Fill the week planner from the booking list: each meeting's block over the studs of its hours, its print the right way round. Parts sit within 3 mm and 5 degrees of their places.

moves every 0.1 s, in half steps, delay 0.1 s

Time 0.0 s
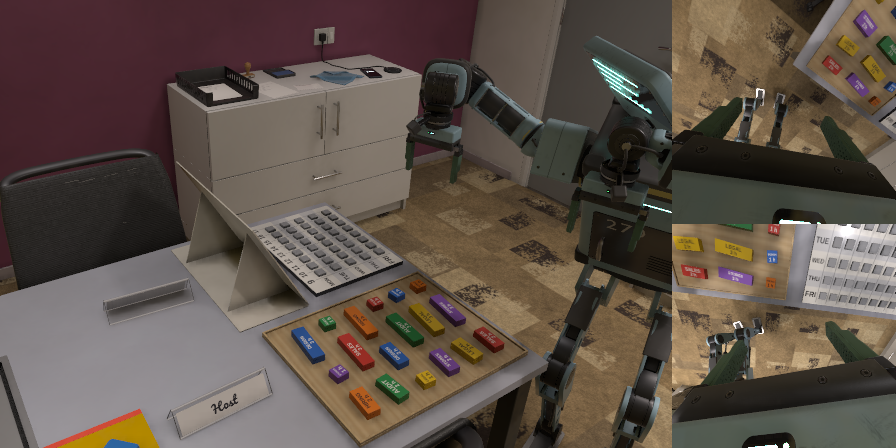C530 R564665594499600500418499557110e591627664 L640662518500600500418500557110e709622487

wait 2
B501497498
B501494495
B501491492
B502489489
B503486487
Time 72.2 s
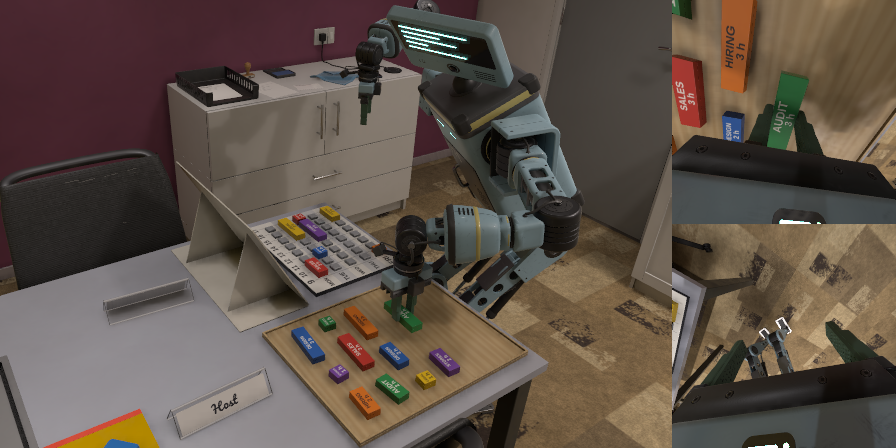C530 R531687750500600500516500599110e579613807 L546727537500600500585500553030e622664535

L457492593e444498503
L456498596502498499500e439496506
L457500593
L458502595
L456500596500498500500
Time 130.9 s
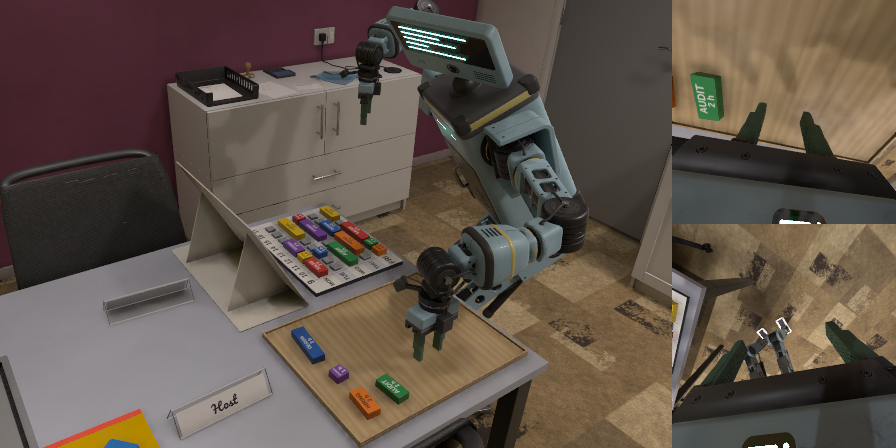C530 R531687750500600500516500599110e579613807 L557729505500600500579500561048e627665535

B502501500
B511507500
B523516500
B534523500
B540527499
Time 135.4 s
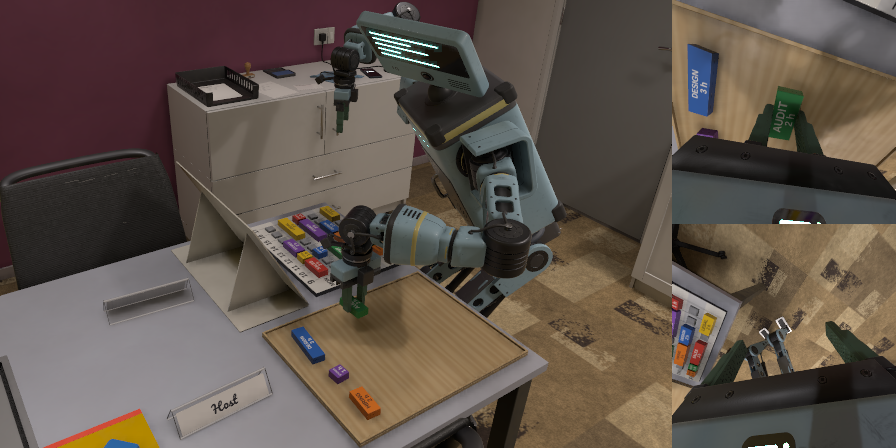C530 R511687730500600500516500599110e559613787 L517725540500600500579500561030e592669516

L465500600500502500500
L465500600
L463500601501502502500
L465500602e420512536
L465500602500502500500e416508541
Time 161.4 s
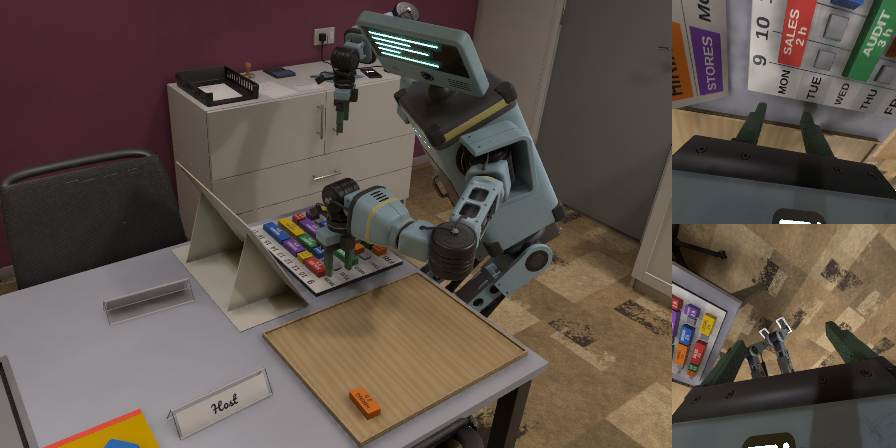C530 R511687730500600500516500599110e559613787 L510725572500600501584500555048e567677524

L519500391
L519500391
L517500392
L516500391
L516500391497500500500
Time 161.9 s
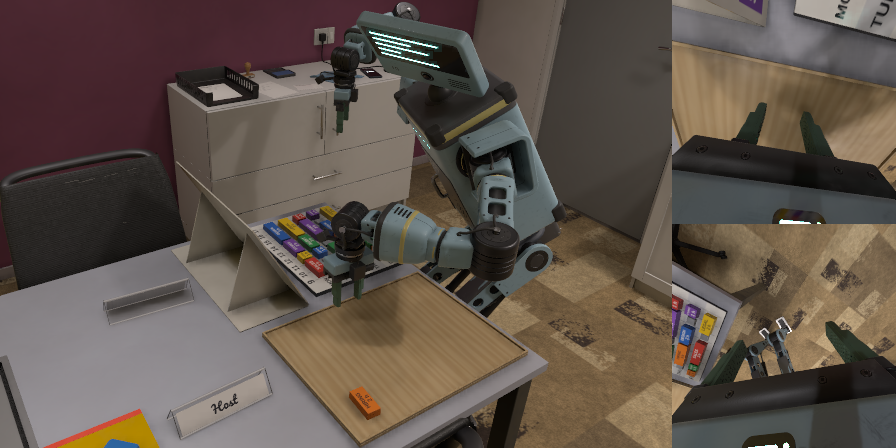C530 R511687730500600500516500599110e559613787 L515726541500600501584499554048e586672517

L513500390
L513500390500502500500
L513500390
L513500390
L512500392497500500500
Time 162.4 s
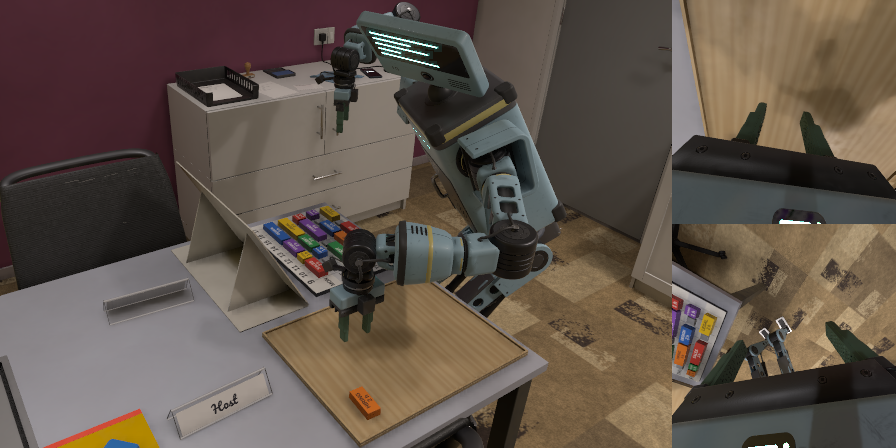C530 R511687730500600500516500599110e559613787 L519725508500600501585499553048e595669516

L510500390e490494501
L509502394
L507502401
L505510414500502500500
L503520436
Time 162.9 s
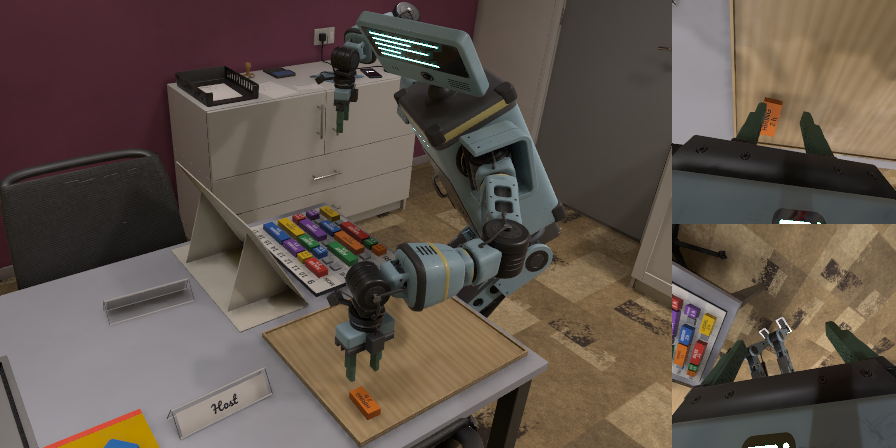C530 R511687730500600500516500599110e559613787 L521726480500600501585499553048e589670517

L501522459497500500500
L500512482
hold
hold
hold
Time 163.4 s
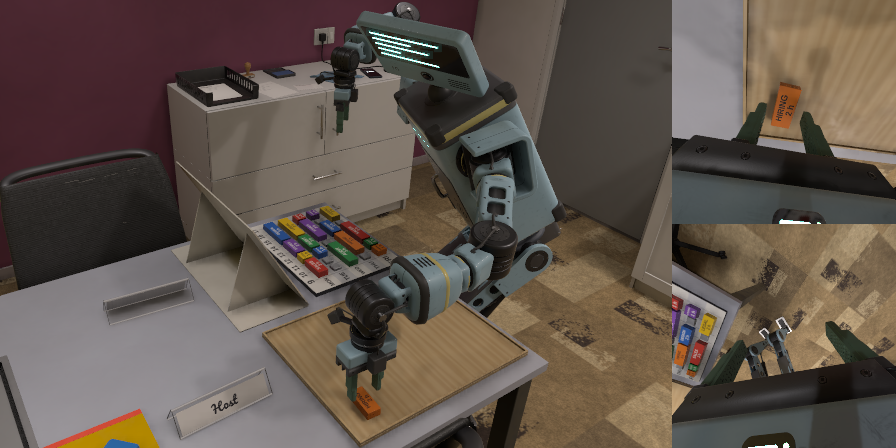C530 R511687730500600500516500599110e559613787 L521729474500600500585500553048e585671517

L502518499500502500500
L503532497
L503536500500502500500
L501530502
L500516500
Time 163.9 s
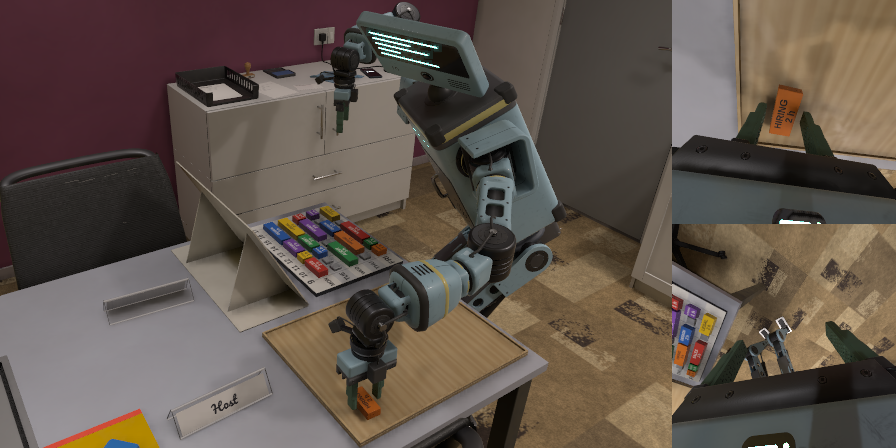C530 R511687730500600500516500599110e559613787 L522736474500600500586500551048e585673518

hold
hold
L500500500500500500472
hold
hold
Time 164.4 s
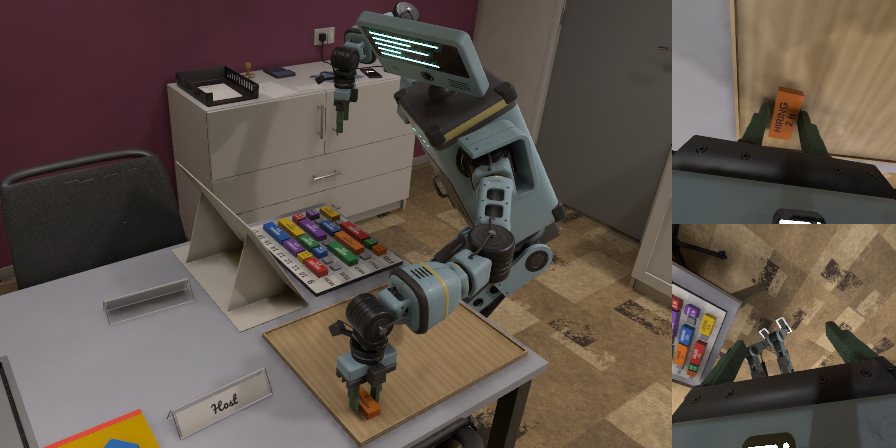C530 R511687730500600500516500599110e559613787 L522737474500600500586500551032e585674518

hold
L500496500
L500480500
L498462504
L496452522
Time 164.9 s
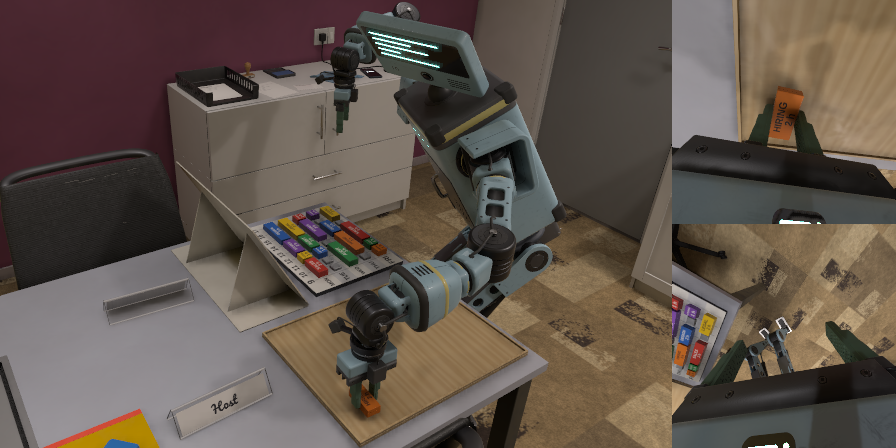C530 R511687730500600500516500599110e559613787 L522734474500600500586500551030e585673518

L494452545500498500500
L491466574
L486484597
L487496607502498499500e524492497
L487498610e514490498
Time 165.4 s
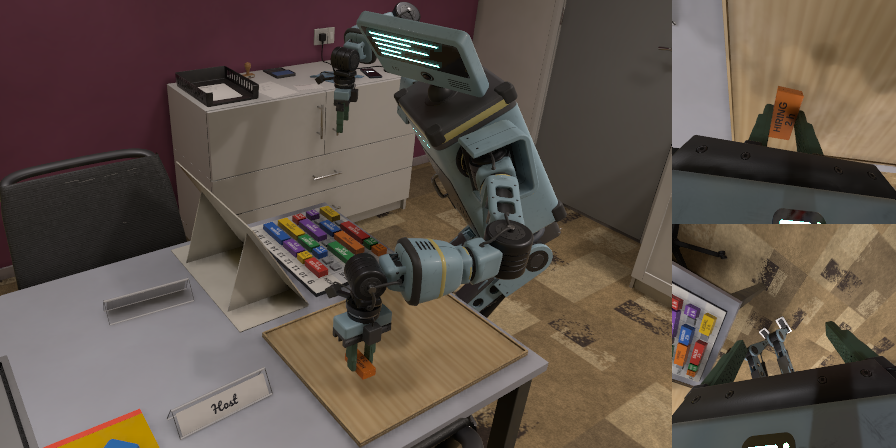C530 R511687730500600500516500599110e559613787 L519725493500600499585501552030e592670516

L485500611
L484502609503498500500
L485502608
L487500610
L487500610500498500500
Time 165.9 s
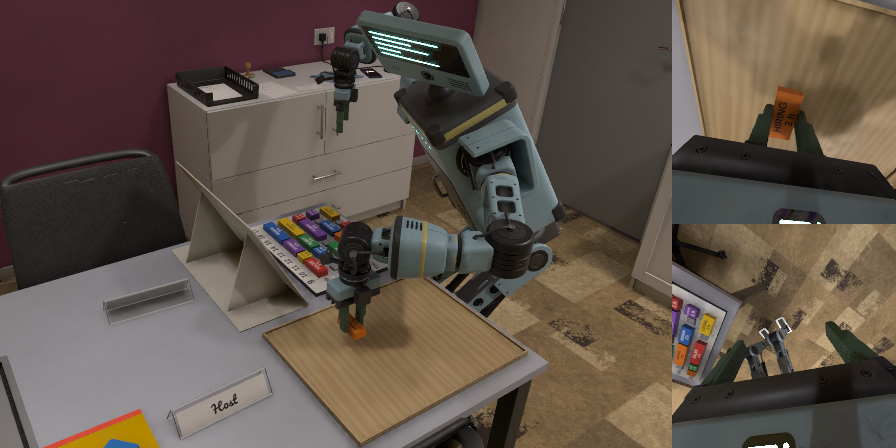C530 R511687730500600500516500599110e559613787 L515725526500600500584500554030e592670516

L485500608
L485500608e457510508
L485500608e451510511
L484500609503498500500e441514517
L484500609e435516522
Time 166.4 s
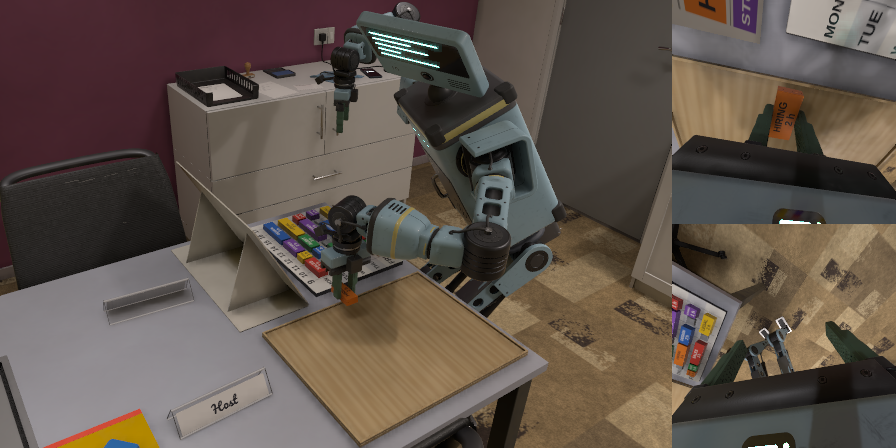C530 R511687730500600500516500599110e559613787 L511725556500600500583500555030e579673519

L484500607
L483500608500498500500
L483500608
L483502605
L483506597
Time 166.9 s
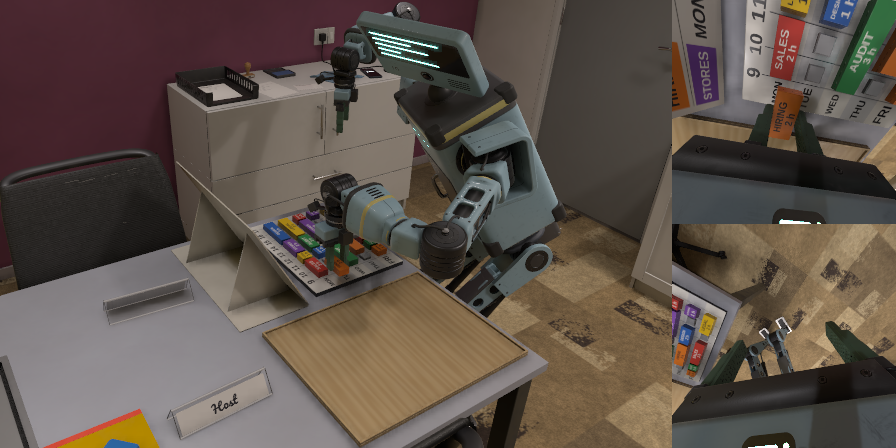C530 R511687730500600500516500599110e559613787 L507725586500600500583500556030e559679529

L483510581e442508543
L489516557500498500500e461506531
L493520535e479512521
L498514515
hold
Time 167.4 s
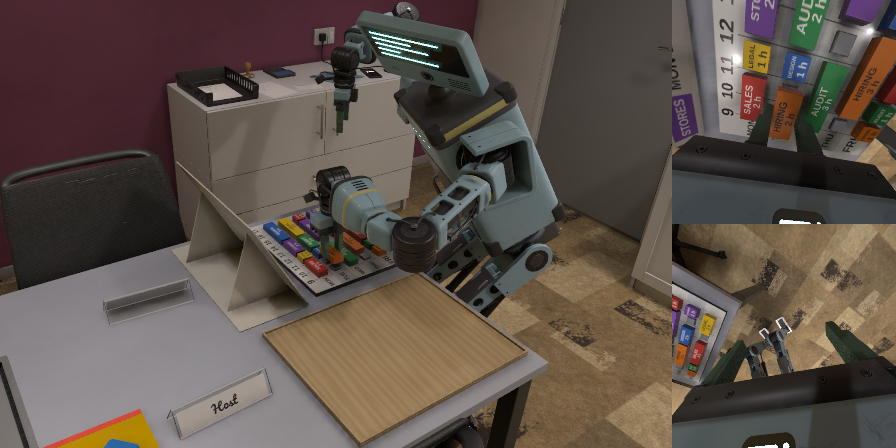C530 R511687730500600500516500599110e559613787 L504729600500600499582500557030e549682537

L500500500
hold
L500502500
L503514500
L503524500
L503524500
L500518500
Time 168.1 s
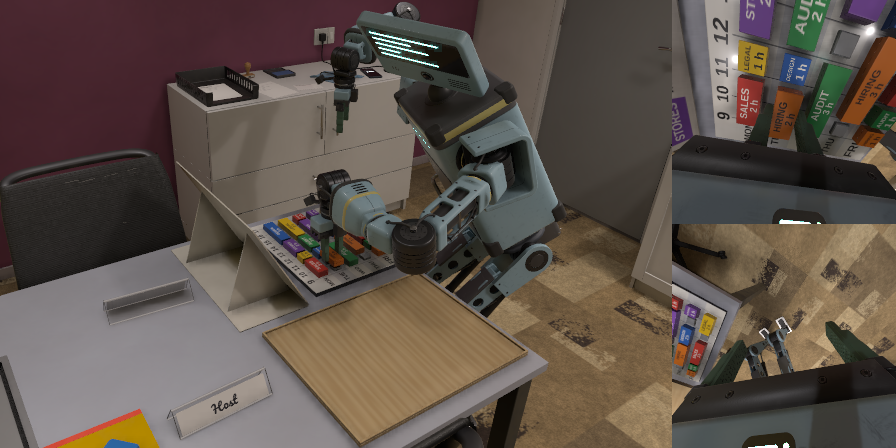C530 R511687730500600500516500599110e559613787 L505733600500600500582500557030e550684538

L500516500
L500516500
L500510500
hold
hold
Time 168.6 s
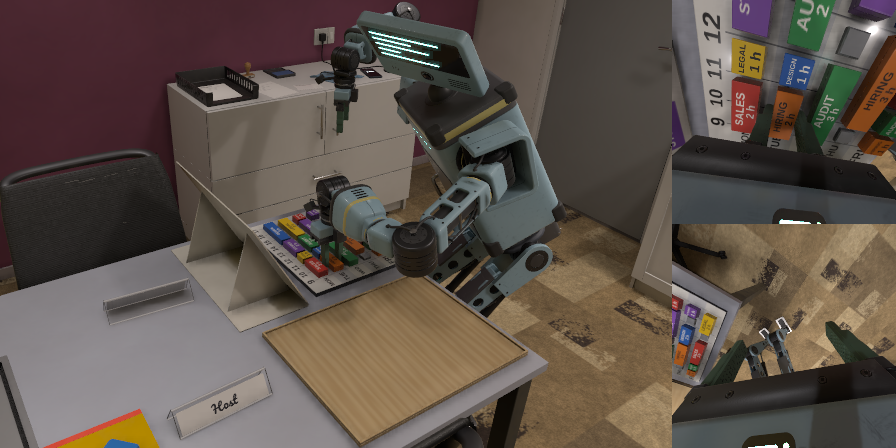C530 R511687730500600500516500599110e559613787 L505735600500600500582500557030e550685538

L500500500
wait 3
L500500500500500500510
L500500500500500500507
hold
hold
L500494500
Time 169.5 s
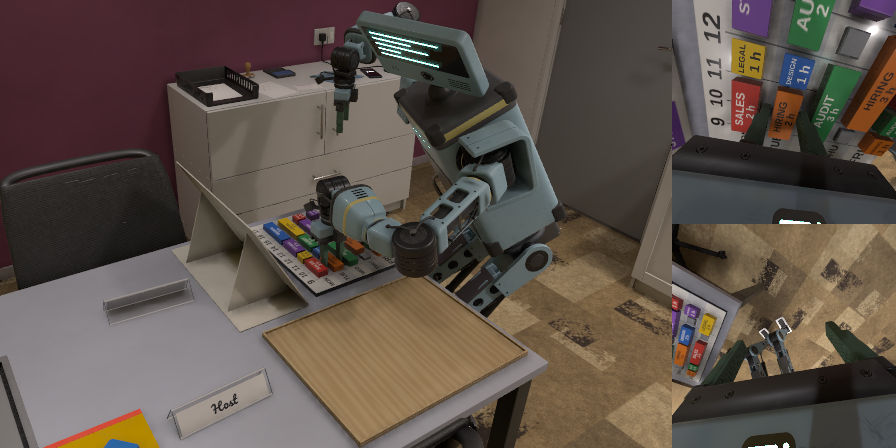C530 R511687730500600500516500599110e559613787 L505736600500600500582500557037e550685538

L500478500
L503462495
L515452481
L529448464500500500540
L542446448500500500540
